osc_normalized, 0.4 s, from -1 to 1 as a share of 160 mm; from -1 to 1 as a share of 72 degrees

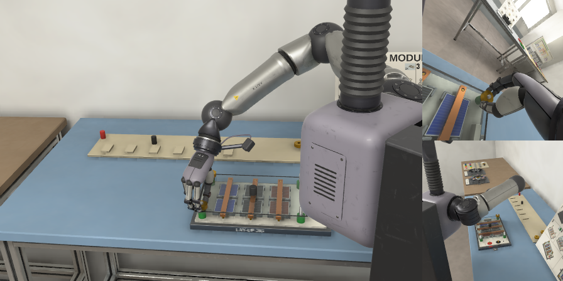R 398 55 54, -1 4 -100, -29 96 4, 19, tips 14 23 104, 19 55 106, 5 53 105, -8 37 46. Base. Camera -361 642 694, 69 -57 -45, -65 -75 -5

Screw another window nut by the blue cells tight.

[0.001, -0.001, 0.003, 0.000, 0.002, 0.256, 0.43, -0.021, -0.151, 0.049, 0.011, 0.097, 0.026, 0.000, 0.067, 0.025, 0.000, 0.000, 0.000, 0.000, 0.000, 0.000]
